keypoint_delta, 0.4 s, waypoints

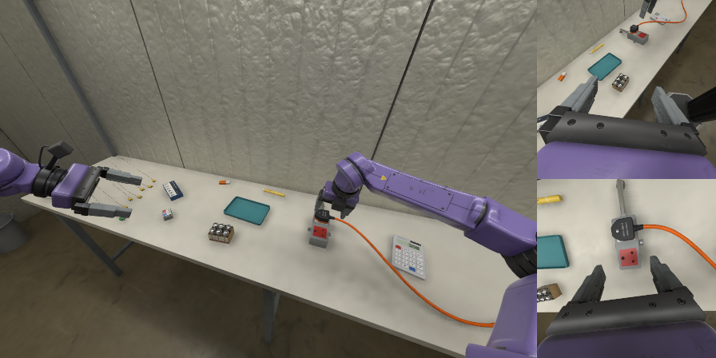R 210 443 436, -3 96 29, 95 11 -29, 78. L -353 301 349, 78 54 30, 23 20 -95, 94. Base. Camera 611, 0 58 81, 100 0 0

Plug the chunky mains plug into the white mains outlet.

R499499493500498505500499506 L500500500 B500500500
